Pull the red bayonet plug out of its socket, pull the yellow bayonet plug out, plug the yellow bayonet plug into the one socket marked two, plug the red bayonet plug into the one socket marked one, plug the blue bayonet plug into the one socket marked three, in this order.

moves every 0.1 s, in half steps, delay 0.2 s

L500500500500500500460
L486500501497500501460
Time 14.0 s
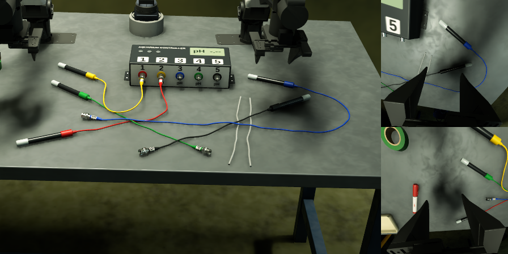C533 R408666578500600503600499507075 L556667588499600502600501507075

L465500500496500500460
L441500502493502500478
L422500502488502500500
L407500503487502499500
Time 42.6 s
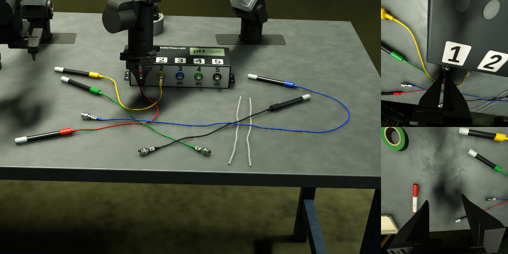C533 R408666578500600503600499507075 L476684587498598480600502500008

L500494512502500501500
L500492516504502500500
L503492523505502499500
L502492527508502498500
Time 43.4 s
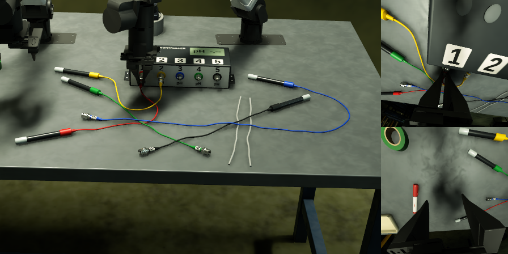C533 R408666578500600503600499507075 L476684588498598480600503501008

L503494537514504497500
hold
L503492537
hold
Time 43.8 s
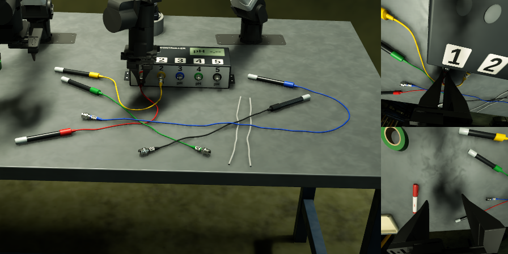C533 R408666578500600503600499507075 L477684588498598480600503501008

hold
hold
L502498562523504497500
L504500591534506495500
L507500612542508492500
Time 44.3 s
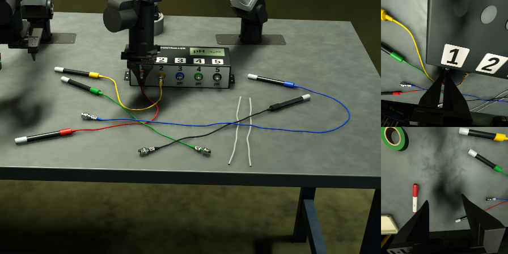C533 R408666578500600503600499507075 L477684588498598480600502501008

L512498635552510491500
L516498659563512489500
L521496678570514484500
L522494681572514485500
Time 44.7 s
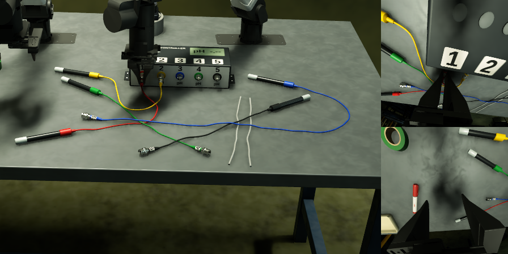C533 R408666578500600503600499507075 L477684590498598482600503501008

hold
hold
L523494675570512484500
hold
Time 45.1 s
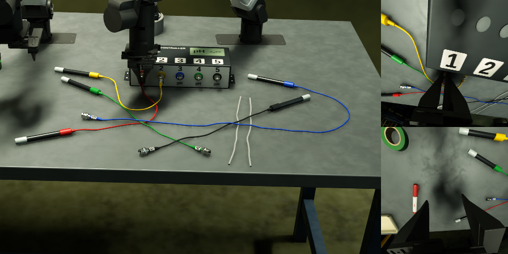C533 R408666578500600503600499507075 L477684591497599483600503500008

L520494657562510486500
L517494627551508489500
L514496597540506491500
L512496566529502494500
L509496536516500496500
L506496506505498499516
L505496496502496501500
L504496500502496501500
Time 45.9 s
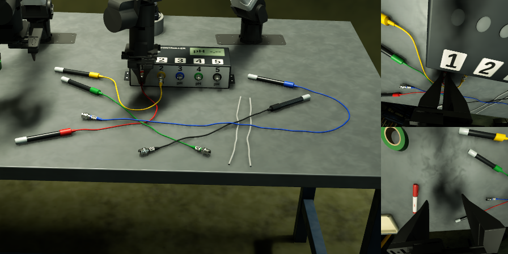C533 R408666578500600503600499507075 L477684589498598482600502501009

hold
L504500505
L503502511508500495500
L498504522515502486500
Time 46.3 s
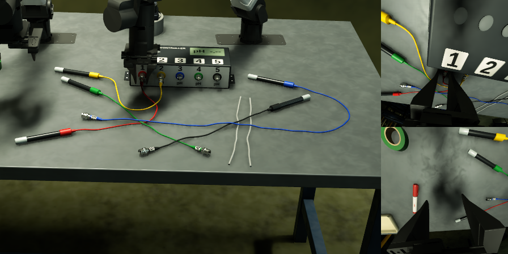C533 R408666578500600503600499507075 L477684588498598481600503503024

L499504525519500481500
L498506527520500479477
L500506523518500483500
hold
